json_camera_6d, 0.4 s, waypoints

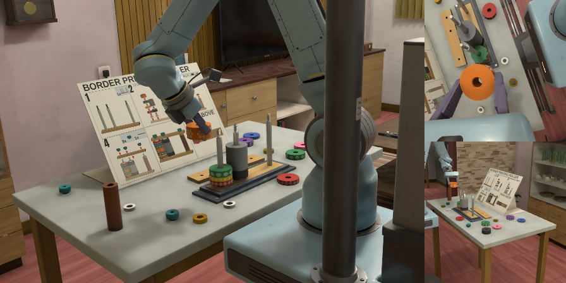R -19 -29 1088, 52 67 53, 55 21 -81, 56. Base. Camera 489, -5 -95 -30
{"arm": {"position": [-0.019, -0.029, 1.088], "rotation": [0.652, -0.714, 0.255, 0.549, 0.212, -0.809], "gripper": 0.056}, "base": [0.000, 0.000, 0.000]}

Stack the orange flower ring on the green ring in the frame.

{"arm": {"position": [-0.011, -0.059, 1.113], "rotation": [0.649, -0.717, 0.255, 0.556, 0.218, -0.802], "gripper": 0.052}, "base": [0.000, 0.000, 0.000]}
